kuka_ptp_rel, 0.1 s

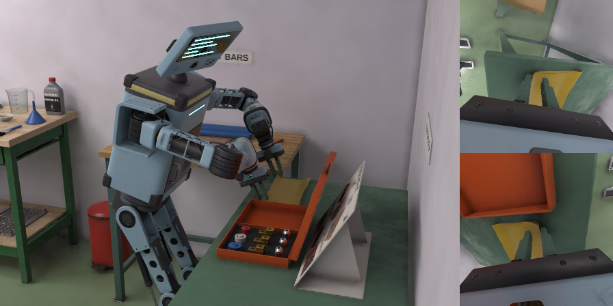R joints 96 17 -103 117 49 -83 14, 405 -8 905, 41 6 -91, -91 -2 -41, 19. L joints 81 68 -88 133 46 -70 -18, 403 270 907, 41 -5 -91, 91 0 41, 21. Torso joints 478. Base. Camera 867 -1911 1739, -28 91 -32, 95 30 0

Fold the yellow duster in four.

R: PTP_REL {A1 0.28, A2 0.46, A3 2.19, A4 0.12, A5 5.10, A6 -0.24, A7 -1.13}
R: GRIP(32.0)
L: PTP_REL {A1 1.76, A2 -0.36, A3 0.95, A4 -0.10, A5 5.93, A6 -2.89, A7 -1.50}
L: GRIP(31.6)
